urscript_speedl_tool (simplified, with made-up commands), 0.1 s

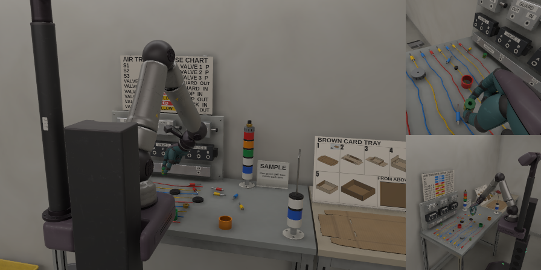R -152 473 1352, -40 90 -14, -34 0 94, 10, tips 15 27 124, 16 59 125, 6 44 68, -10 41 61, -21 40 55. Base. Camera 641, 0 24 97, 100 -1 0

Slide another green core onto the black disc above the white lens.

speedl(in_tool([-0.114, -0.135, -0.164, -0.25, -0.01, 0.47]), a=5)
rq_move(255)
set_thumb([0.000, 0.000, 0.000])
set_index([0.000, 0.000, 0.000])
set_middle([0.000, 0.000, 0.000])
set_ring([0.000, 0.000, 0.000])
set_little([0.000, 0.000, 0.000])
set_base([0.000, 0.000, 0.00])
